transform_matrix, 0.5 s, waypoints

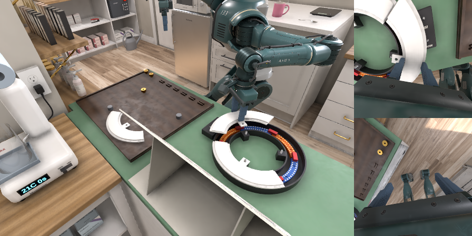R 415 -28 233, 0 0 -100, 0 -100 0, 110. L 160 566 76, 1 0 -100, 21 -98 0, 44. Base. Camera 380 1133 559, 1 -76 -65, -100 4 -5
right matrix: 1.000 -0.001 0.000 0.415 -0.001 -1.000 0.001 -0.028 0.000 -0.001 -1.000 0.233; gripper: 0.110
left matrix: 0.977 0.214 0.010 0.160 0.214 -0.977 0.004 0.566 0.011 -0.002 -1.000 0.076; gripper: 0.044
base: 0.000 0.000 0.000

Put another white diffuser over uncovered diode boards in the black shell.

right matrix: 1.000 -0.001 0.000 0.416 -0.001 -1.000 0.002 -0.029 0.000 -0.002 -1.000 0.233
left matrix: 0.976 0.215 0.010 0.155 0.215 -0.977 0.004 0.573 0.011 -0.002 -1.000 0.074; gripper: 0.034
base: 0.001 0.000 0.000
